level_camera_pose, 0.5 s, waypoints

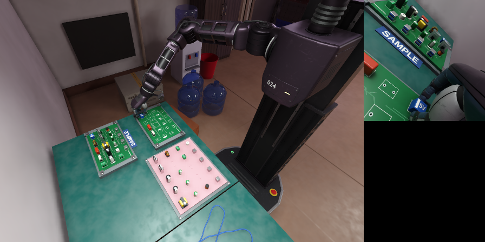R -198 620 626, -1 100 2, -86 1 -52, 8, tips 13 24 105, 14 50 106, 6 38 53, -8 36 47, -18 35 42. Base. Camera 640, 1 73 69, 100 -1 0
R450655407499600502414501448008t500500500i500500500m500500500r500500500l500500500 B500500500

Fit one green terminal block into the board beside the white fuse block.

R451650406499600502417501445013t500498499i499506499m500499507r500498505l500498504
